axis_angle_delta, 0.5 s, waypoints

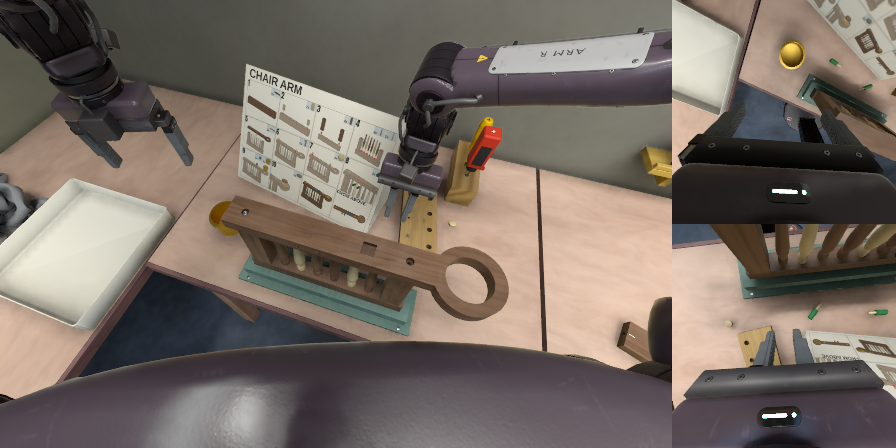R 451 -146 175, -28 14 -95, 38 93 2, 25. L 475 293 335, 0 0 -100, 0 -100 0, 110. Base. Camera 124 -3 684, 51 -2 -86, -4 -100 0

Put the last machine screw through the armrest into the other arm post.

right position: 2.8 -6.3 -9.9; rotation: -0.10 -0.06 0.99 13.5
left position: 0.0 0.0 0.0; rotation: 0.22 0.97 0.05 0.1
base: 0.0 0.0 0.0
